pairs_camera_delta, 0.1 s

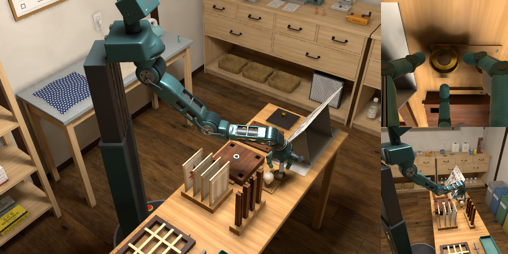R 414 197 1864, 4 77 64, -93 27 -26, 68, tips 0 -43 152, 36 21 153, -36 21 153. Base. Camera 1407, -5 -77 -63

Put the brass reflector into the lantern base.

position x=+1 y=+17 z=+14 rotation rx=+0.0 ry=+0.2 rz=-0.2 grip=-1 thumb thumb_x=+0 thumb_y=+0 thumb_z=+0 index index_x=+0 index_y=+0 index_z=+0 middle middle_x=+0 middle_y=+0 middle_z=+0 | base forward=+0 left=+0 turn_left=+0.0
